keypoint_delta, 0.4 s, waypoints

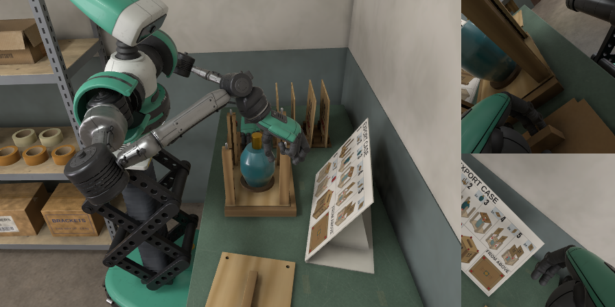R 95 520 729, 0 100 0, 100 0 -7, 41, tips 15 19 124, 24 74 125, 6 74 126, -10 41 66, -21 40 59. L 15 862 1299, 0 100 0, 2 0 100, 24, tips 15 -27 124, 24 -66 125, 6 -66 125, -10 -40 66, -22 -39 60. Base. Camera 899, -3 57 82, 100 6 0

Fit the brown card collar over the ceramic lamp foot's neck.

R500500500496500500504500500t500500500i500500500m500500500r500500499l500500500 L500500500500500489500499512t500494500i500506500m500506500r500500500l500500500 B500500500
